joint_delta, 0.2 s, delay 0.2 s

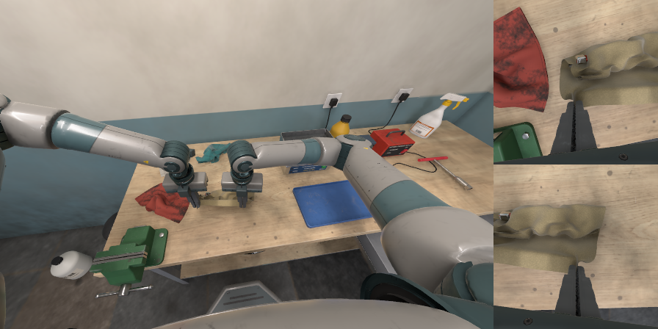R joints 68 23 -84 122 71 -98 107, 444 -39 1000, 0 1 -100, -18 -98 -1, 2. L joints 100 31 -122 125 -99 64 -91, 470 139 1000, 0 0 -100, -8 -100 0, 2. Torso joints 854. Base. Head -8 48. Camera 135 -11 1577, 66 -9 -75, -14 -99 0

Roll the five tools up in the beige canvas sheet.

R521498514496524486492498 L521502514494534512480498 B500500500
